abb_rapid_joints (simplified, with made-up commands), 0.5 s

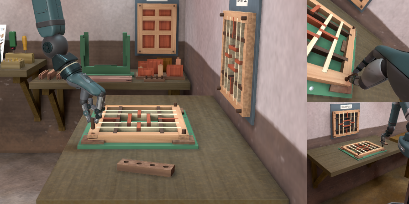R joints 73 41 129 -26 -1, 209 -438 82, -1 0 -100, 31 -95 -1, 1, tips 15 35 124, 16 57 125, 7 45 63. Torso joints 717. Base. Camera -620 -1349 413, 75 62 -22, 64 -77 1
MoveAbsJ [72.9,40.8,128.9,-26.4,-1.2], v10, fine, tool0;
g_MoveTo 0.6;
Set_thumb [15.4,35.1,124.0];
Set_index [15.9,56.7,125.5];
Set_middle [6.6,44.7,62.7];
Set_torso [716.8];
Set_base [0.0,0.0,0.0];

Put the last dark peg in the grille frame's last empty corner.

MoveAbsJ [72.9,44.0,127.5,-27.7,-1.7], v40, fine, tool0;
g_MoveTo 0.5;
Set_thumb [15.4,38.6,123.0];
Set_index [16.4,52.7,124.0];
Set_middle [6.6,44.7,62.6];
Set_base [0.2,0.0,0.0];
